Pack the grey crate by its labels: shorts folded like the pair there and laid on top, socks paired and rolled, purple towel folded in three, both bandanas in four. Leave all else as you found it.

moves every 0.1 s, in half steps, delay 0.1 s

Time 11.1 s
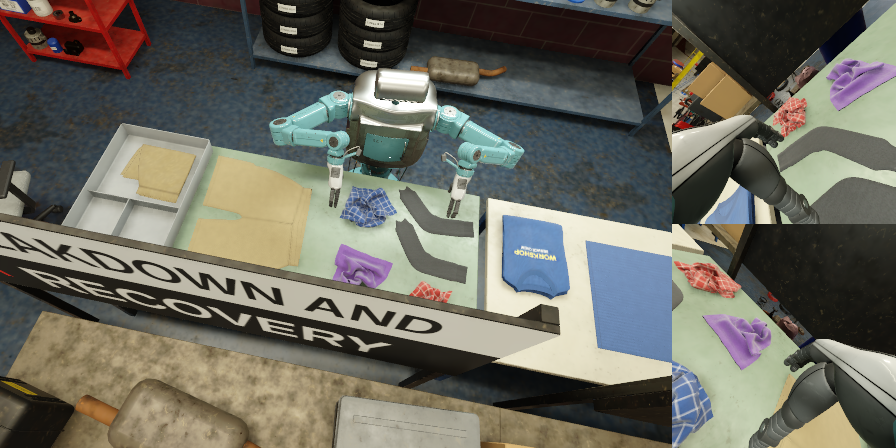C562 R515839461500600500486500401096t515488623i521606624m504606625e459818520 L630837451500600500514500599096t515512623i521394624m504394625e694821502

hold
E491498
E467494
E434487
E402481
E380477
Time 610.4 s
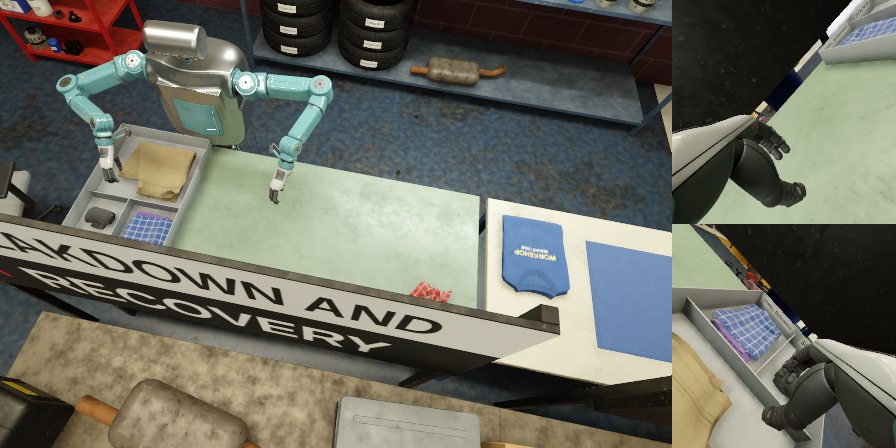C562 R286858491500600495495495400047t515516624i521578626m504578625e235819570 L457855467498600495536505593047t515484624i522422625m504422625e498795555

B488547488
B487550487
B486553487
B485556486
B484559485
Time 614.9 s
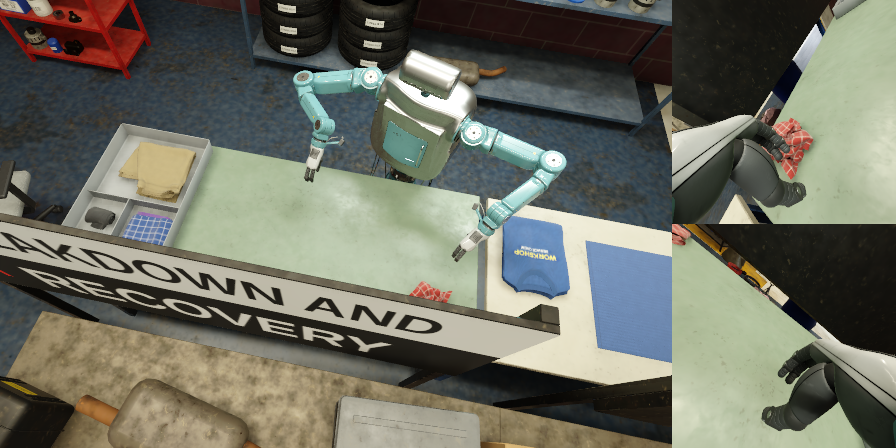C562 R492858496498600496455495411047t515516624i521578626m504578625e481819589 L640855405496600497571505571047t515484624i522422625m504422625e715795468

hold
hold
E514497
E540491
E567486
E581483
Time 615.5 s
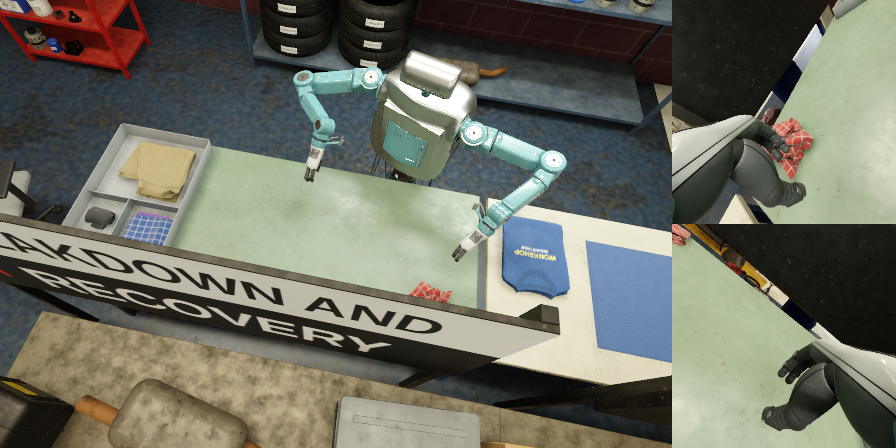C562 R493858496498600496455495411047t515516624i521578626m504578625e481819589 L640855405496600497571505571047t515484624i522422625m504422625e715795468

E573485
E548491
hold
hold
hold
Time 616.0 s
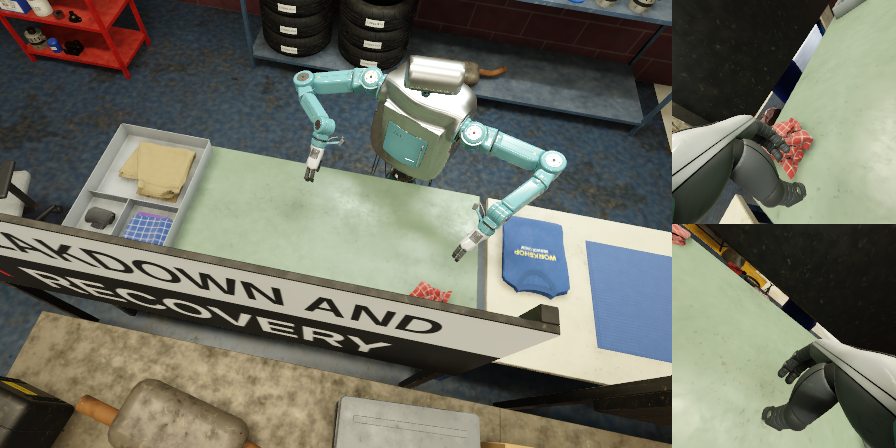C562 R493858496498600496455495411047t515516624i521578626m504578625e481819589 L640855405496600497571505571047t515484624i522422625m504422625e715795468

hold
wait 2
L500506484500504500500
L497512468500506500500t500499500m500501500
L497520450498510500500i500501500
L495528438498514502500i499500500
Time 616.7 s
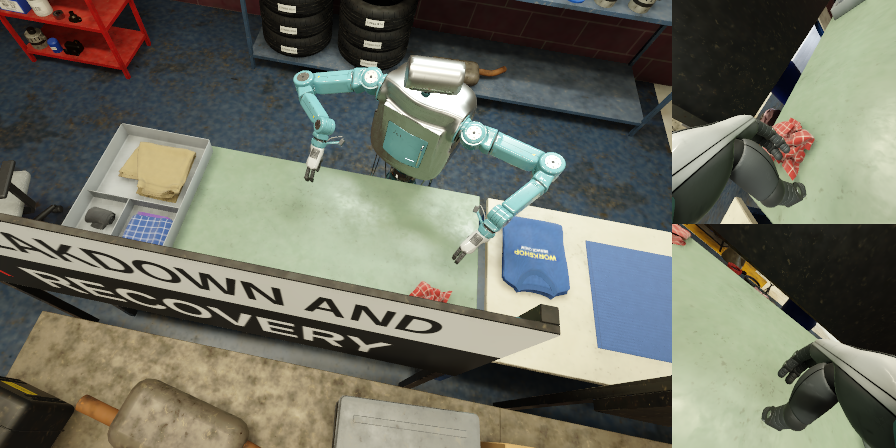C562 R493858496498600496455495411047t515516624i521578626m504578625e481819589 L640856402496600497572505569047t515484624i522422625m504422625e713796466

L497536436498516502500t500496500i499503500m500502500
L497540440498516500500t500499500i500502500
L497542448498516500500t500495500i500503500
L497544454498516500500t500500501i500501500
L498548458498514500500t500501500
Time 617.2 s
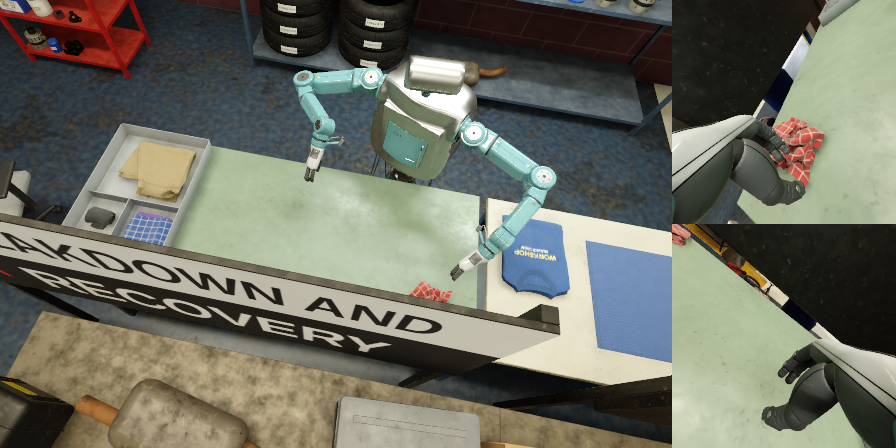C562 R493858496498600496455495411047t515516624i521578626m504578625e481819589 L638865387494600497581507558041t515481624i521425625m504424625e705804456

L497552462498514500500t500502500
L495558468500514498500
L492558473499514496500
L493552481501512496500
L494538487500508498500
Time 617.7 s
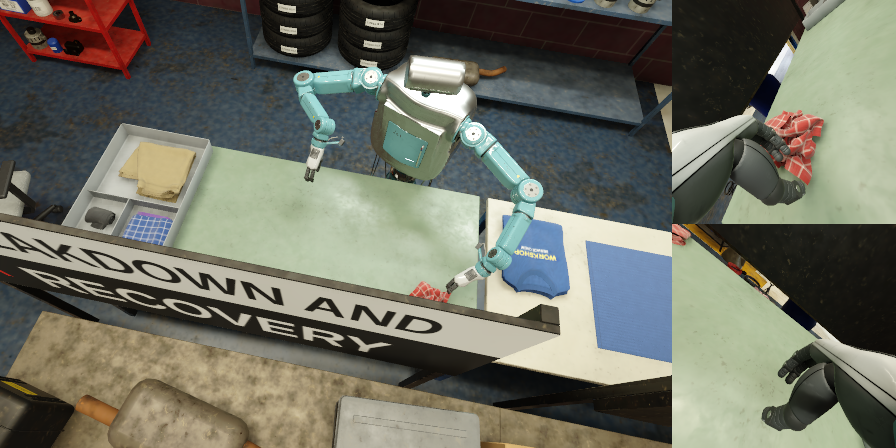C562 R493858496498600496455495411047t515516624i521578626m504578625e481819589 L637879378494600498588506547042t515482624i521425625m504424625e695813448

L497522494500504498500
L500508498
hold
hold
L500510498500504500500
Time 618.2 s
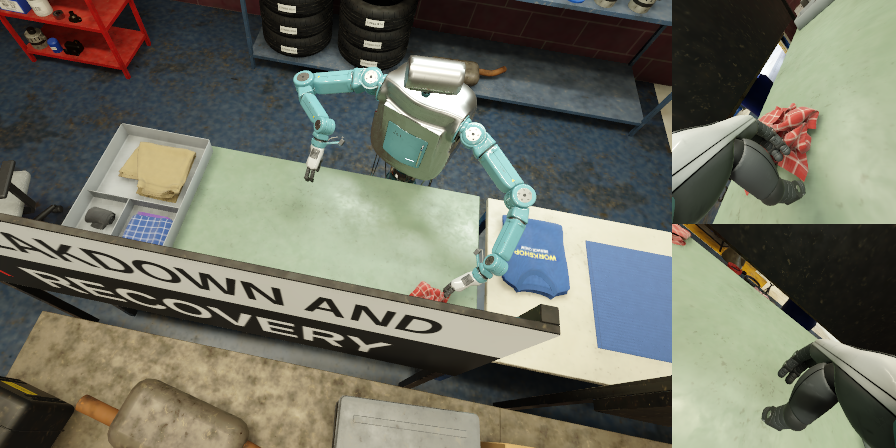C562 R493858496498600496455495411047t515516624i521578626m504578625e481819589 L637885376496600498590505543042t515482624i521425625m504424625e691817446

L499522496500510498500
L499528496500512498500
L499526496500512498500
L500516498500508500500
hold
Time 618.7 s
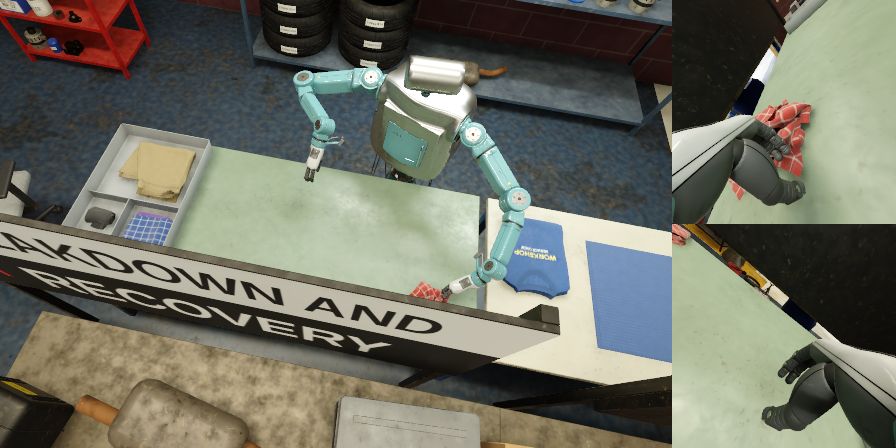C562 R493858496498600496455495411047t515516624i521578626m504578625e481819589 L636890375496600498594504535042t515482624i521425625m504424625e687820444

hold
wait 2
L500502500
L500508500
L500516502
L498518502502500500500
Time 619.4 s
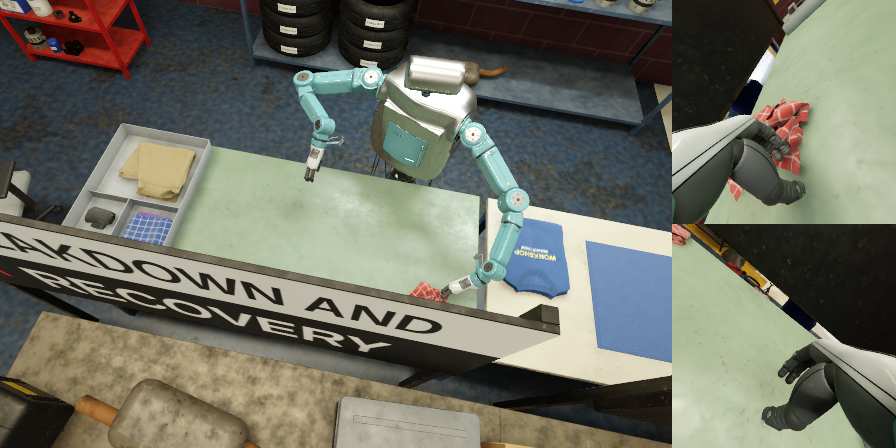C562 R493858496498600496455495411047t515516624i521578626m504578625e481819589 L637891375496600498594504535042t515482624i521425625m504424625e686821444

L498518500
L500514500
hold
L500510502t500499500
L500508502
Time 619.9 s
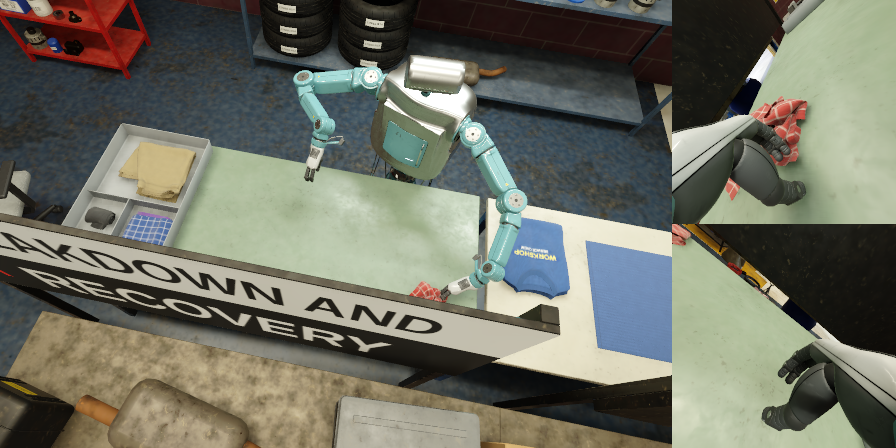C562 R492858496498600496455495411047t515516624i521578626m504578625e481819589 L636893375497600499594504535042t515482624i521425625m504424625e685823444

hold
L500506500t500497500i500502500m500502500
L498506500t500496500i500503500
L496506499t501488499i500508499m500504499
L494506499t502476495i500515497m500508498
L494506499t502475493i500515496m500509497
L496504499t502475491i500516495m500511497
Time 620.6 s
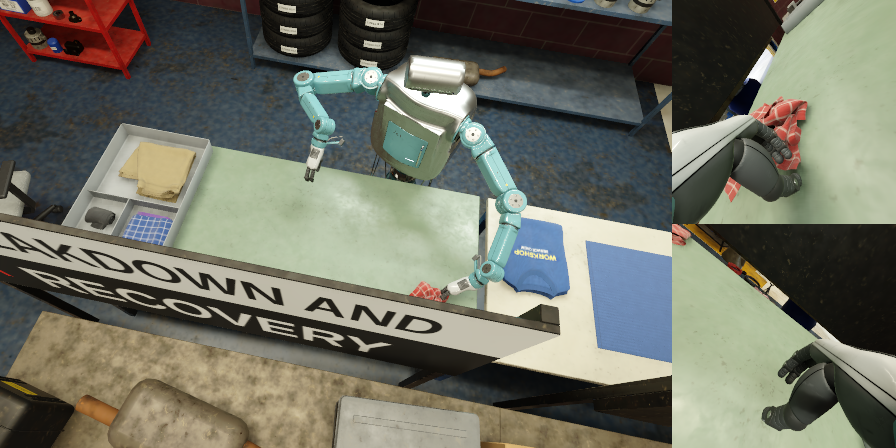C562 R493858496498600496455495411047t515516624i521578626m504578625e481819589 L636893375497600499594503535018t516467622i521437624m504431624e685823444

L496502499t501485495i500511497m500508499
L496502499t500493499i500506499
L496504499498500502500t500494499i499507499m500503501
L496506499t500496500
L496506499t499499500i499505499
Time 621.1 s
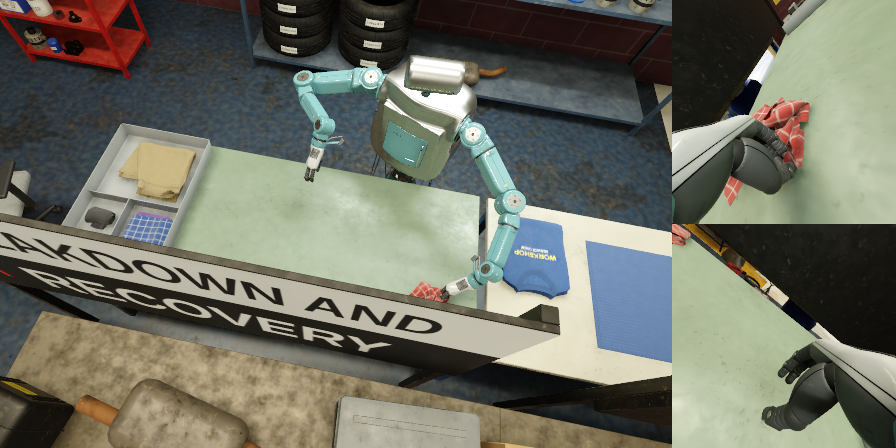C562 R492858496498600496455495411047t515516624i521578626m504578625e481819589 L634894375495600498594505535000t517456620i521443623m504441623e684823443

L496508499500500500500t499501501i500504500m500501501
L496508499500500502500
L498506498
L496508499500500502500t500495499i500503499m500502500
L496508499498502502500t501488496i500507498m500504499
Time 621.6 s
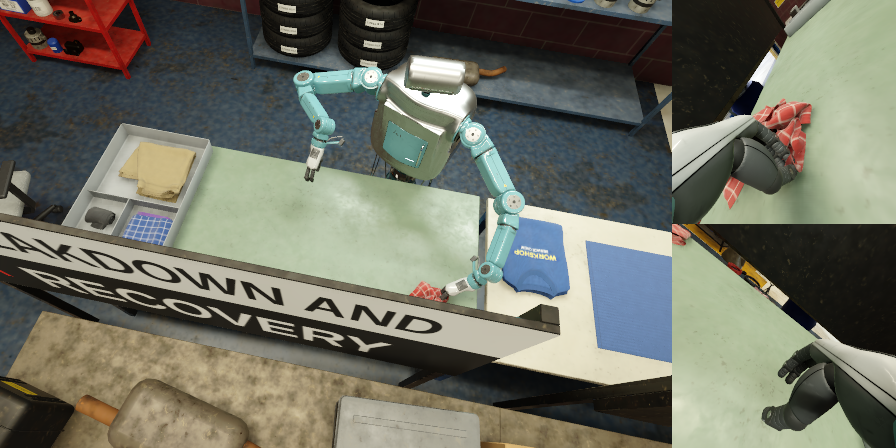C562 R493858496498600496455495411047t515516624i521578626m504578625e481819589 L633894374493600498594507535000t516459622i521446623m504442624e683824443

L496506501t502484493i499510496m500506498
L498508500500500502500t503476488i499516493m501508497
L498508500t503474487i499517492m501507497
L498506500500500500500i498518491m501506497
Lt504476488i498518492m500506498
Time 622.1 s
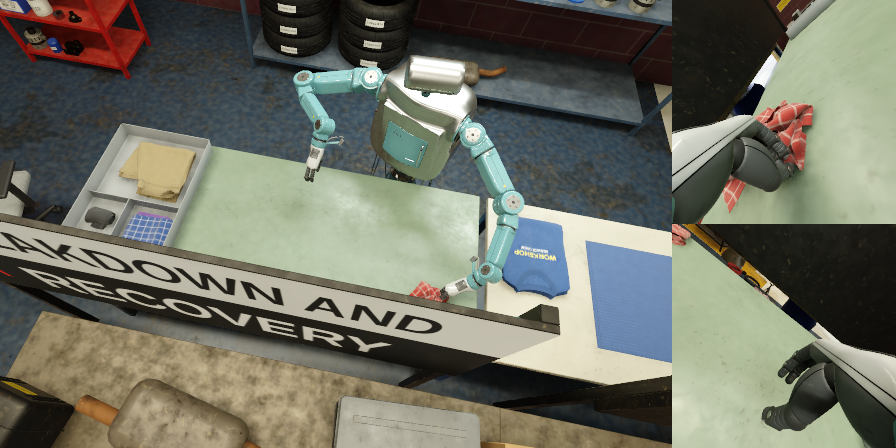C562 R492858496498600496455495411047t515516624i521578626m504578625e481819589 L632894374491600498593509534000t515455621i520447624m505448622e683825443

L500508500i499519491
L500508500500500500500t504476487m500507497
L502508500i498520491m500508497
Lt504475487
Lt504475486
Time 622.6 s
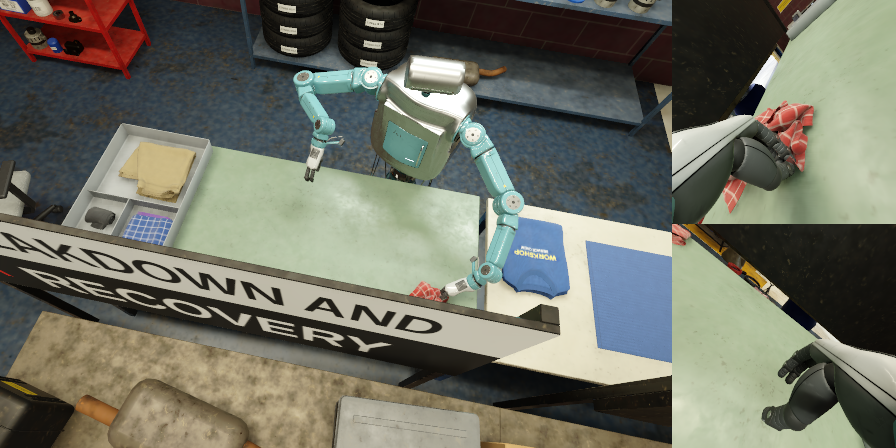C562 R493858496498600496455495411047t515516624i521578626m504578625e481819589 L632893374491600497593510534000t515455621i522448624m504449623e683825443

Lt504473486i498520490
Lm501508496
Li498521489
Lt505473485
L500502498500500500500
L503496504500498498500
L507490509500496498500i498522489
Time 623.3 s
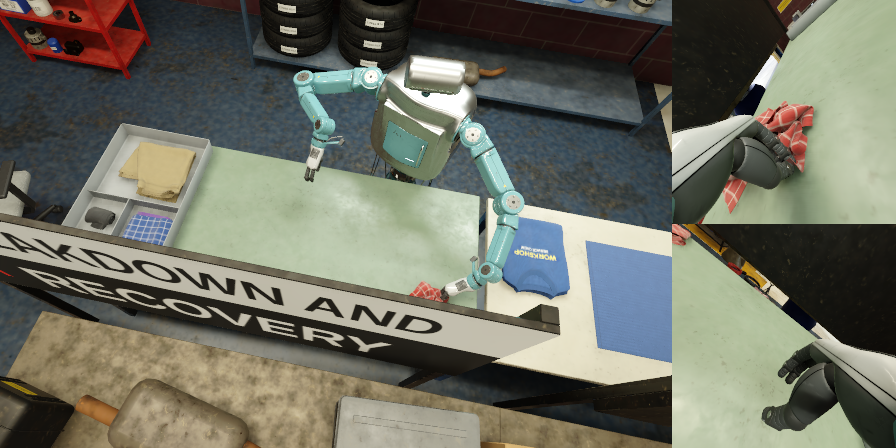C562 R492858496498600496455495411047t515516624i521578626m504578625e481819589 L632893374490599497593510534000t514454622i521447625m503449623e683825443

L513484518500492498500
L516480526498490500500
L515482534498488500500t505473485
L512486539500488500500m502508496
L511492545502488500500
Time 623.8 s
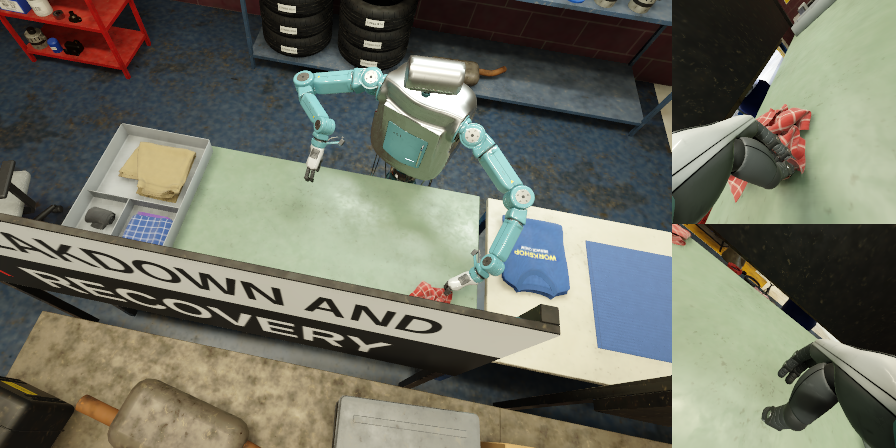C562 R493858496498600496455495411047t515516624i521578626m504578625e481819589 L635889379492600495591509541000t514454622i521448625m503450623e693819448

L509494549500488502500
L508494555500490502500m500509495
L510494557500490500500
L511496559502488500500
L509498559502488500500
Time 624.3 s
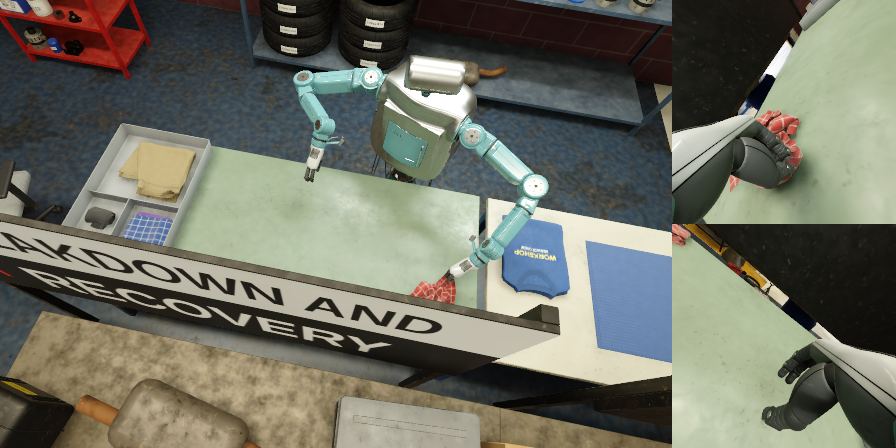C562 R492858496498600496455495411047t515516624i521578626m504578625e481819589 L638888392492600494586509550000t514454622i521448625m504449624e704810454

L507498560500488500500
L505498560500490500500
L504498558502490502500
L504500556502490502500
L502502554502492500500
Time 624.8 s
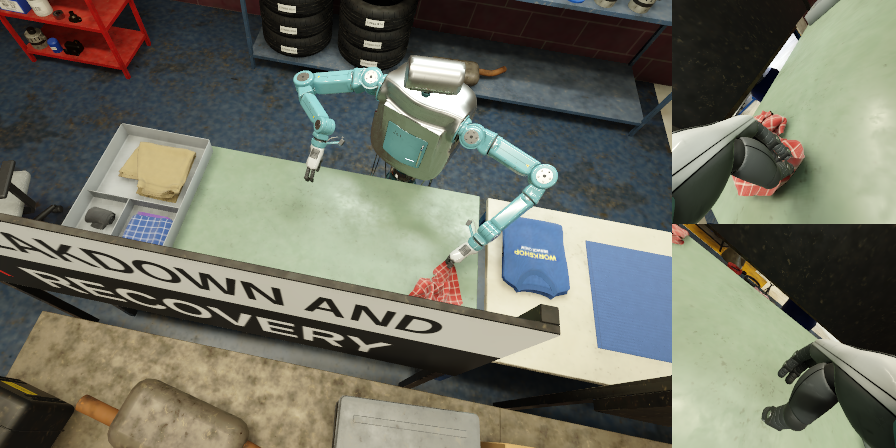C562 R492858496498600496455495411047t515516624i521578626m504578625e481819589 L640887408493600494580509559000t514454622i521448625m504450624e710801461

L502500554502494500500
L502500554502494500500
L502502554500492500500
L501502552500492498500
L499500553502494498500
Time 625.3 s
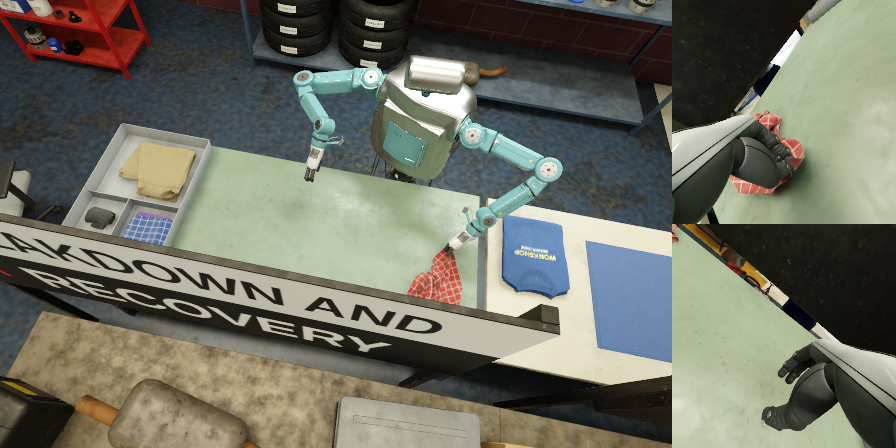C562 R493858496498600496455495411047t515516624i521578626m504578625e481819589 L640887422494600494576509564000t514453621i521448625m504450624e714797466

L499502553502494500500
L499502553502494500500
L500502555500494500500
L498502555500494498500
L497502547502494500500
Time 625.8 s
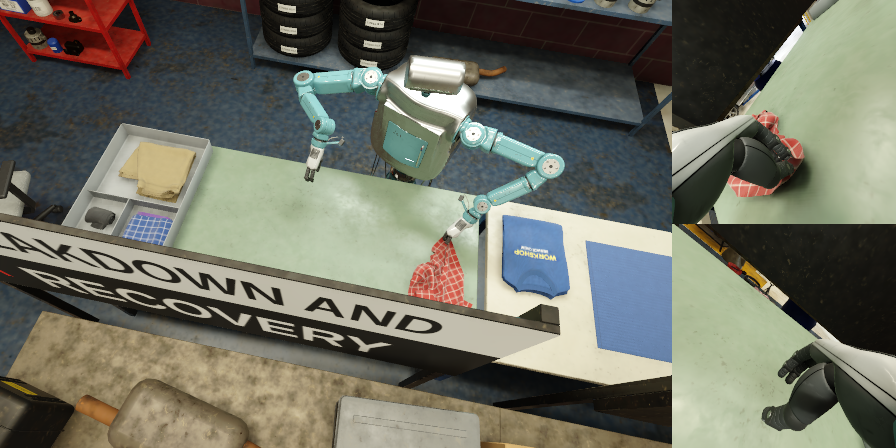C562 R493858496498600496455495411047t515516624i521578626m504578625e481819589 L640887436495600494572508569000t514453621i521448625m504450624e716797471

L499502535502494500500
L499502522
hold
hold
hold
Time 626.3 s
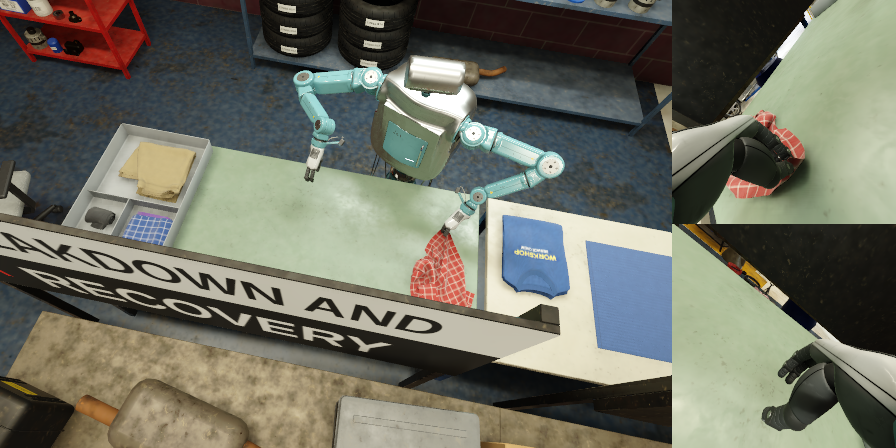C562 R493858496498600496455495411047t515516624i521578626m504578625e481819589 L640887444495600495569507572000t514453621i521448625m504450624e717797472

L498500498
L490500497
L477500497
L461502496502500498500
L451502495
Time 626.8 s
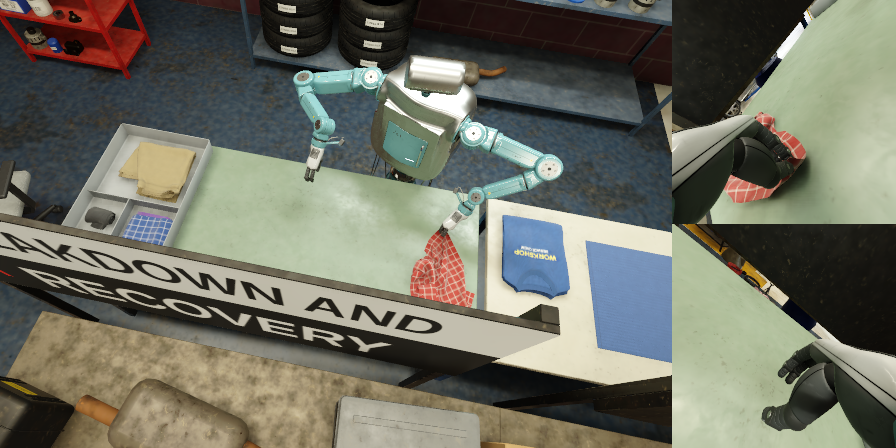C562 R493858496498600496455495411047t515516624i521578626m504578625e481819589 L636888444495600495569507572000t514453621i521448625m504450624e716798470

L445502496504500497500
L445500498504500497500
L445500500502498498500
L446502502502496498500
L444502504502494498500
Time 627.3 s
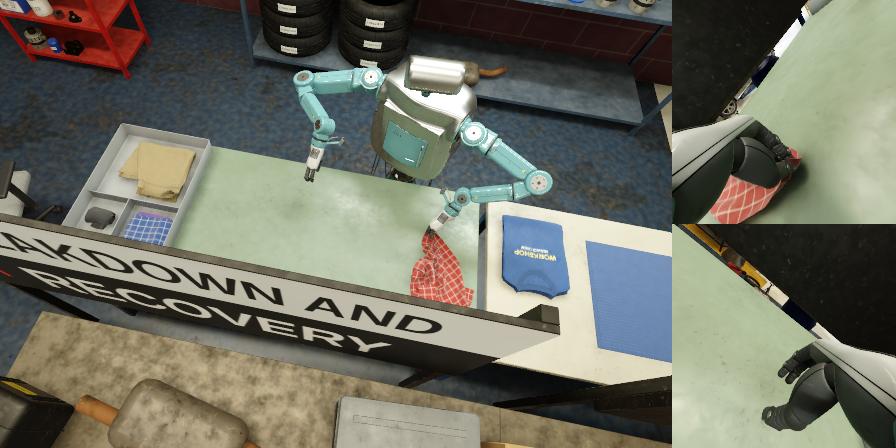C562 R493858496498600496455495411047t515516624i521578626m504578625e481819589 L622888443498600497569503572000t514453621i521448625m504450624e707807458

L444502506500494500500
L446500506500494500500
L446500506500494500500e442526462
L446500506500494500500e436522463
L447502508500494500500e437526469
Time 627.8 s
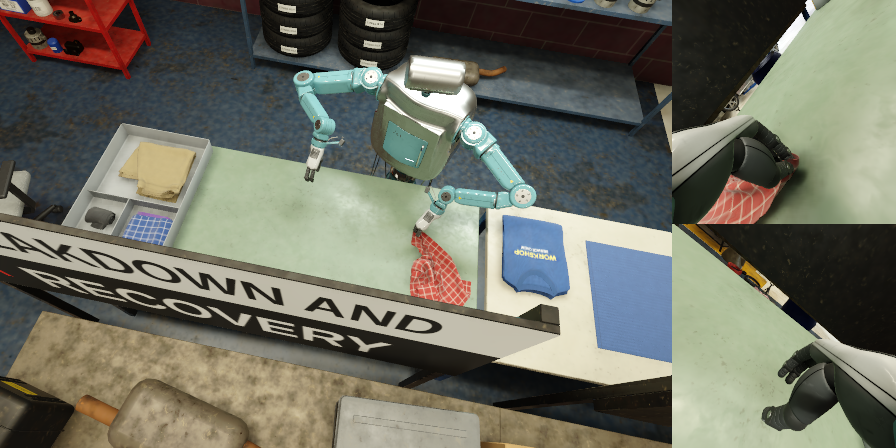C562 R493858496498600496455495411047t515516624i521578626m504578625e481819589 L608888445499600498565502576000t514453621i521448625m504450624e694816447

L447502508500492500500
L447502508500492500500
L447500508500492500500
L447502512500492500500
L447502514500490500500
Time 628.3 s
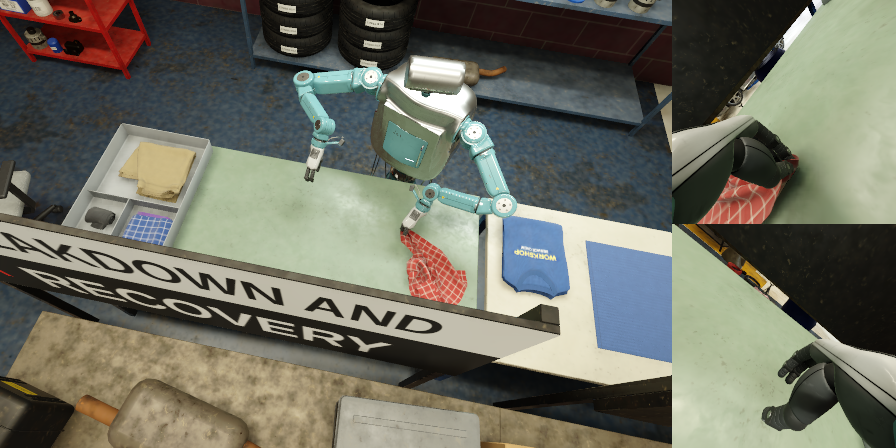C562 R492858496498600496455495411047t515516624i521578626m504578625e481819589 L594889446499600498559502580000t514453621i521448625m504450623e677823440

L447502514500490500500e432522490
L448502516498492500500e432518492
L448500516498492502500e433518496
L448500518500492502500
L448502518500490500500
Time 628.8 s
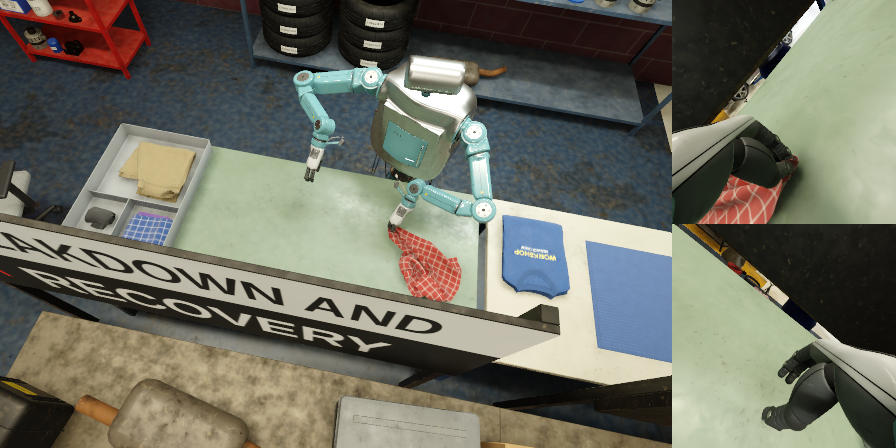C562 R493858496498600496455495411047t515516624i521578626m504578625e481819589 L580889450499600498553503585000t514453621i521447625m504450623e659829438

L448502520500490500500
L451502521498492500500
L460500516498494500500
L471500512500494500500
L485500506
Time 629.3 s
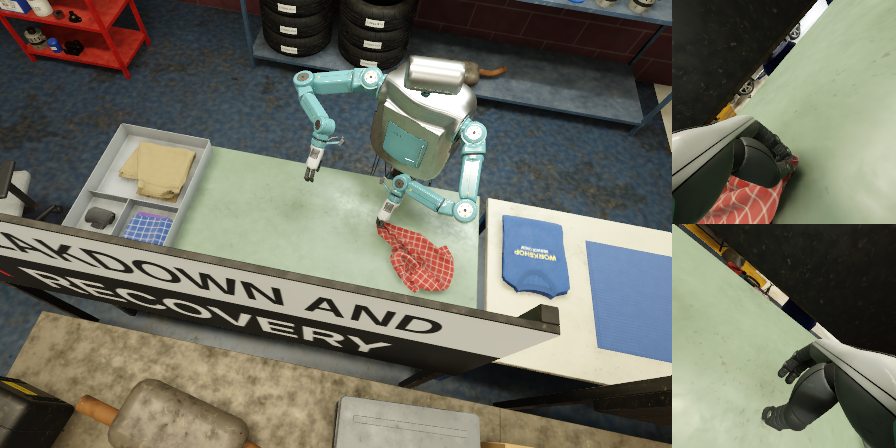C562 R492858496498600496455495411047t515516624i521578626m504578625e481819589 L568889455499600497546503589000t514453621i521447625m504450623e643834440

hold
hold
hold
hold
L498502502500494500500
L498502502498486500500
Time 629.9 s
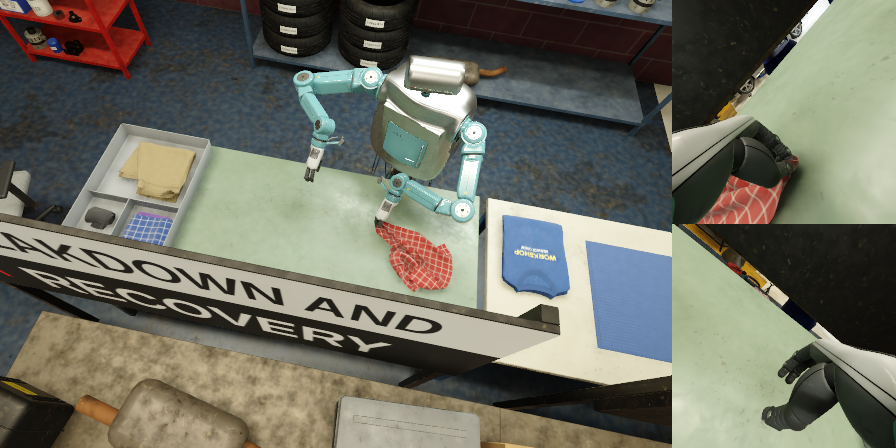C562 R493858496498600496455495411047t515516624i521578626m504578625e481819589 L566889455499600497545503589000t514453621i521447625m504450623e640835440

L496502503498480500500e477506507
L496502501498474500500
L494502503500470500500
L497502505500470500500
L496502503498470500500
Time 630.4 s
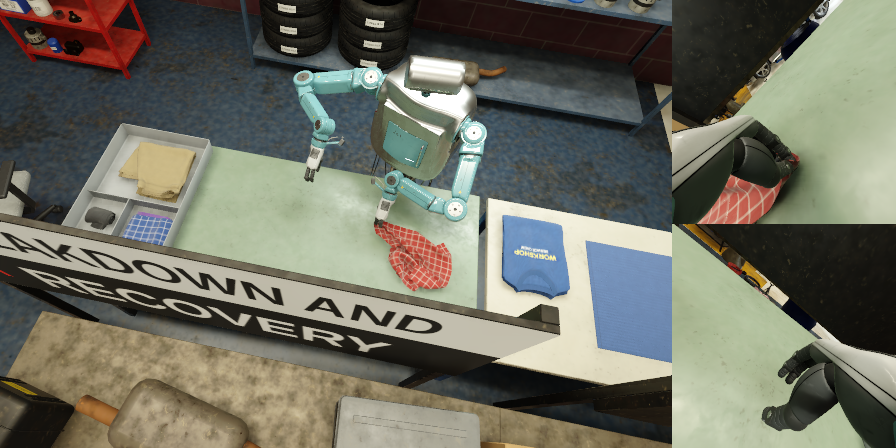C562 R492858496498600496455495411047t515516624i521578626m504578625e481819589 L565890456499600496525504597000t514452621i522447625m504450623e635838443

L496502503498470500500
L494502503498470500500
L495502505498472500500e472506514
L494502503498476502500e470488504
L498502500500482502500t505475487e473476496
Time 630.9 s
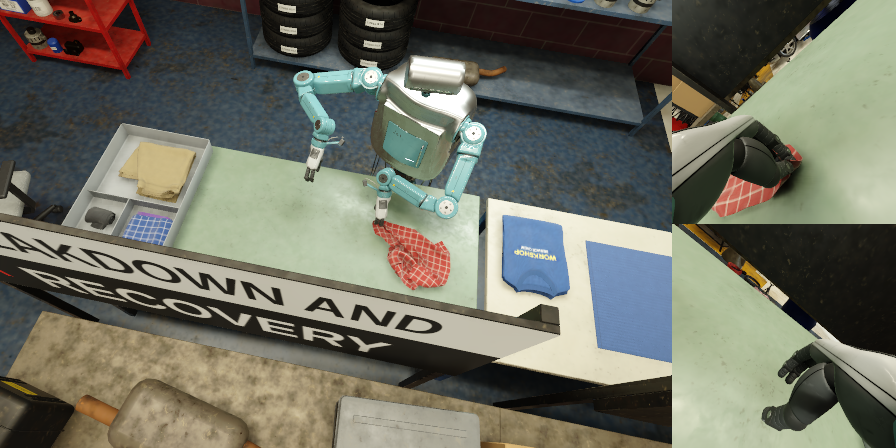C562 R492858496498600496455495411047t515516624i521578626m504578625e481819589 L564891457500600495498505600000t514452621i522447625m504451623e627842448

L500502502500490500500t504483492i498516493m501504498
L499500504t502498499i499505497m501498500
L499500508t501515503i500492500m500489502e492494501
L499500510t501512503i500497500m500494502e492490499
L499498510t501518503i500492500m500489501e490488497
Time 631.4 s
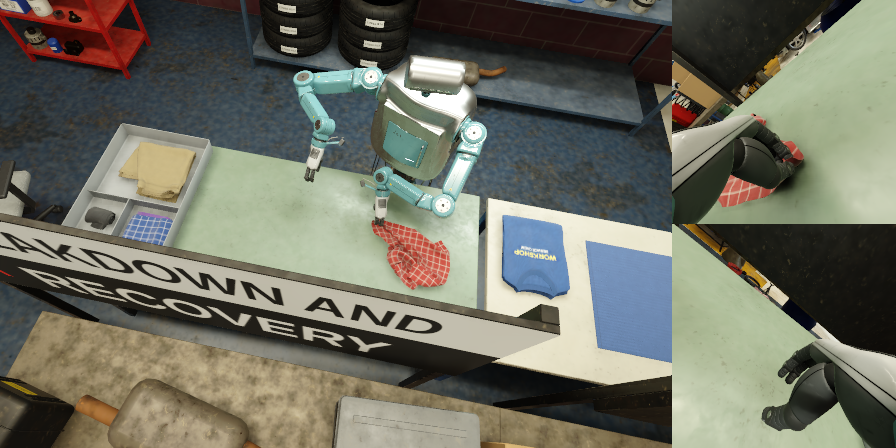C562 R493858496498600496455495411047t515516624i521578626m504578625e481819589 L564891458500600494492506600000t515458623i521443625m504444625e623838447

L499496510t500507501i500497500m500496500e490488497
L499492508t500508500i500493500m500493500e489484495
L499486506t500501500i500498500m500498500e487478494
L499480506t500506500i500493500m500494500e484468490
L499470506t500502500i500498500m500498500e484460488
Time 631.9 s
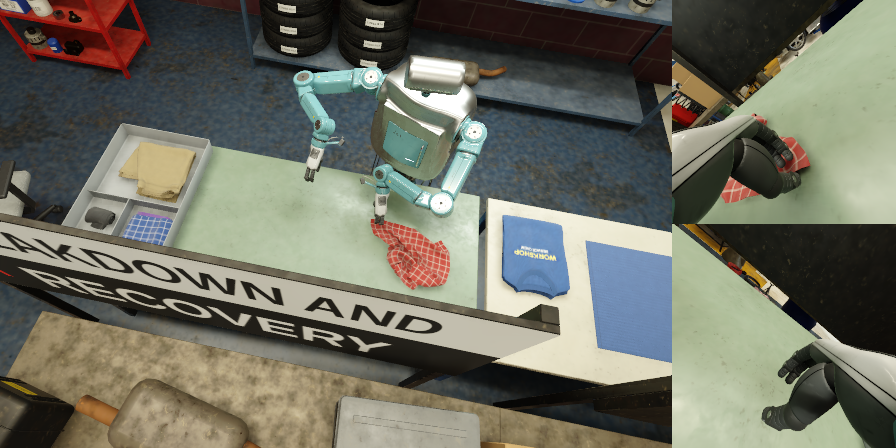C562 R493858496498600496455495411047t515516624i521578626m504578625e481819589 L564889460500600494492506600019t515470624i521436625m504436625e620834446

L501462506t500507500i500493500m500493500e482452488
L503456504t500502500i500498500m500498500e486448486
L513462494502504500500t500507500i500493500m500493500e503446479
L528470484502512500500t500502500i500498500m500498500e524442472
L550468471502518500500t500506500i500495500m500495500e547422463
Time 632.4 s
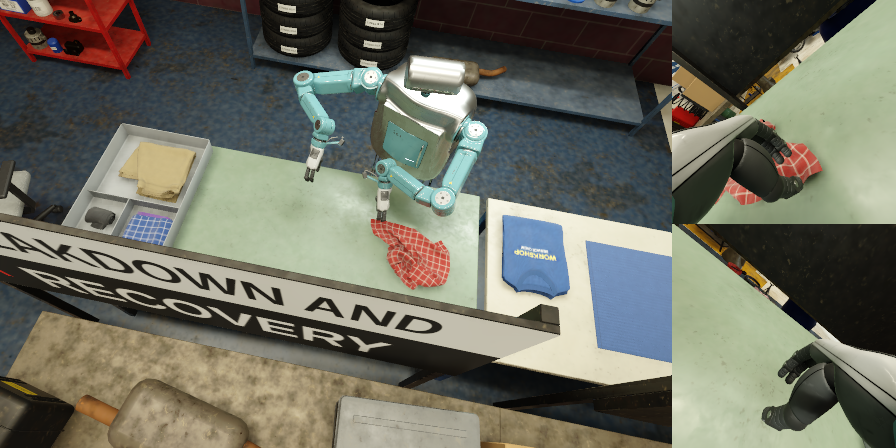C562 R492858496498600496455495411047t515516624i521578626m504578625e481819589 L566879460500600495494505600033t515477624i521429625m504429625e618822442

L565464462502522500500t500502500i500498500m500499500e569406458
L575464461502524498500t500504500i500496500m500496500e588420463
L577468463502526498500e609446470
L578472465502526500500e622462480
L580476464502528500500e636470492
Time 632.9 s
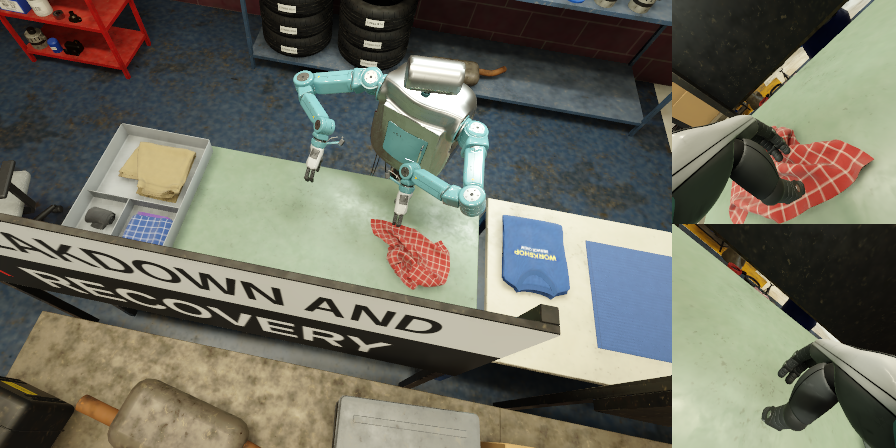C562 R492858496498600496455495411047t515516624i521578626m504578625e481819589 L584870451499600496516504599042t515482624i521424625m504424625e638803433

L574482467500526498500e632478503
L546490479500516498500
L515496492
hold
hold
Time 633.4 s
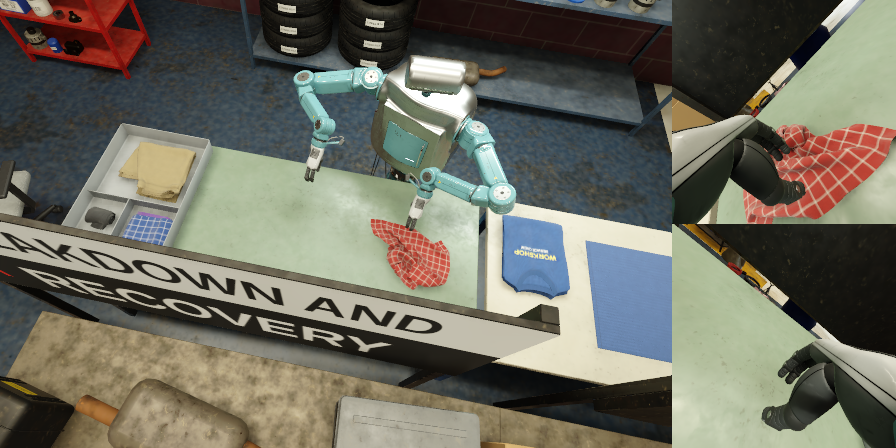C562 R492858496498600496455495411047t515516624i521578626m504578625e481819589 L596867446499600497531503595043t515482624i521424625m504424625e663798433

hold
B499500501
B491501507
B476501517
B461501527
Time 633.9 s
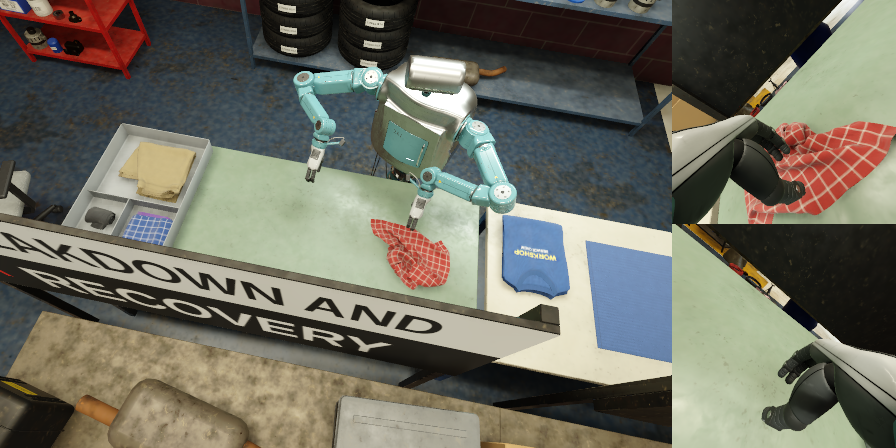C562 R495859496498600496456496410047t515516624i521578626m504578625e481819589 L599868447500600497529503596043t515482624i521424625m504424625e664798434

B451501533
B449502534
B455502531
L500502498 B468501523
B485500511
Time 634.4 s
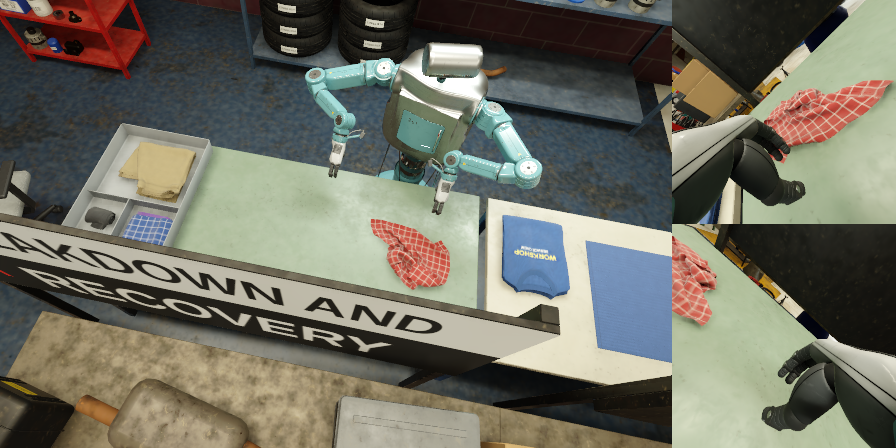C562 R519858503498600495467495406047t515516624i521578626m504578625e493819593 L628867467499600497517503598043t515482624i521424625m504424625e693798461

hold
hold
hold
hold
hold
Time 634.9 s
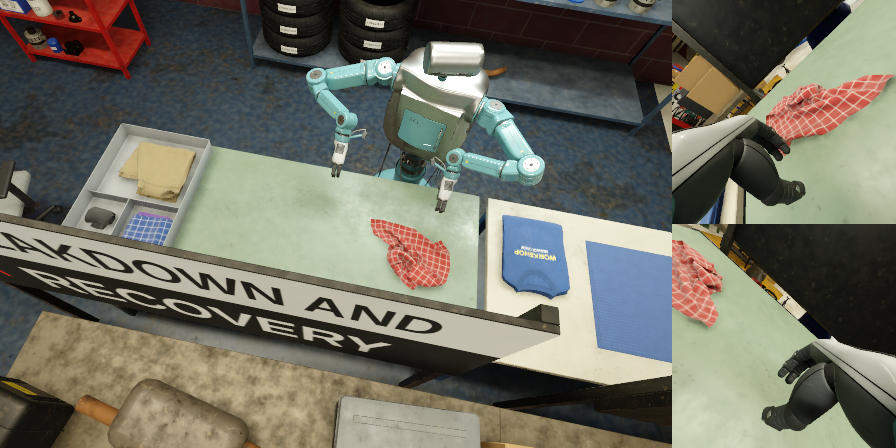C562 R520858504498600495468495405047t515516624i521578626m504578625e494819594 L629867468500600497516503599043t515482624i521424625m504424625e697798466

hold
hold
hold
R500496500 L500498500e504510502
R500484500e506506500 L500486500e520538510
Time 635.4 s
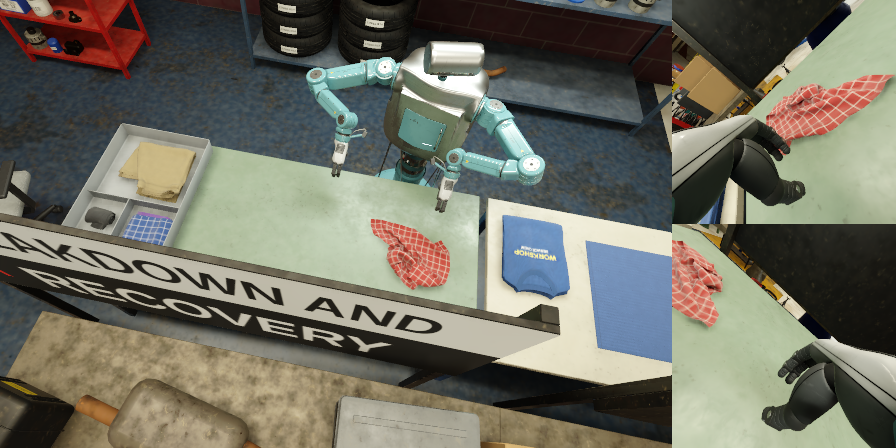C562 R520858504498600495468495405047t515516624i521578626m504578625e495819594 L629867469500600497516503599043t515482624i521424625m504424625e697798466

R500468500e514506502 L500466500e530556520
R502454502e518496502 L502454500e530552528
R500450502e518488500 L502450500e522540532
R500458500e518490498 L500456500e514534532
R500470498e518496498 L498470498e510538534
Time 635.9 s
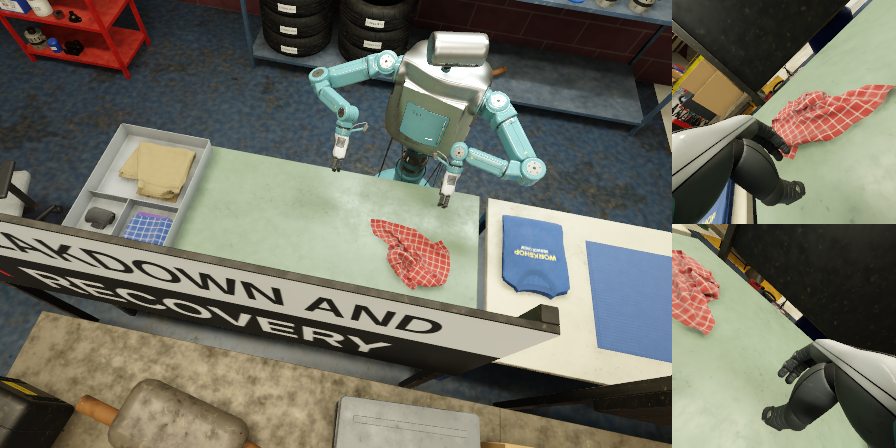C562 R520848504498600495468495405047t515516624i521578626m504578625e498818594 L629857469500600497516503599043t515482624i521424625m504424625e703809471

Re516508498 L500488498e504550532
Le502540520
hold
hold
hold
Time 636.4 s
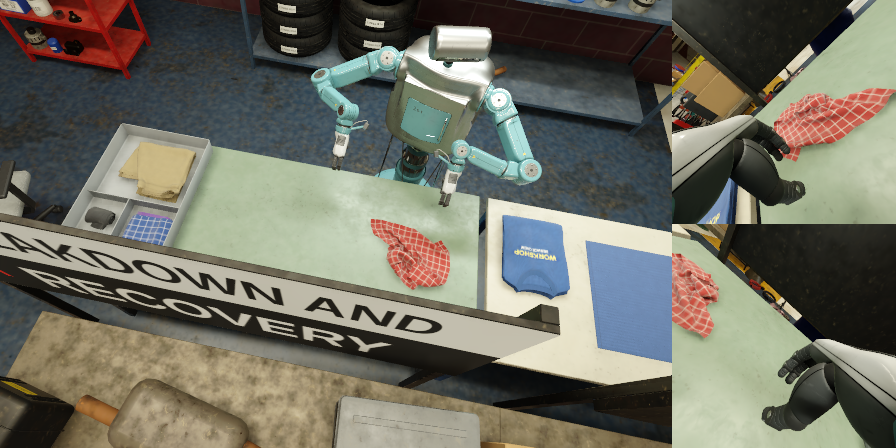C562 R520845504498600495468495405047t515516624i521578626m504578625e501819594 L629854468500600497516503599043t515482624i521424625m504424625e704817477

hold
E493501
E471505
E443511
E422516
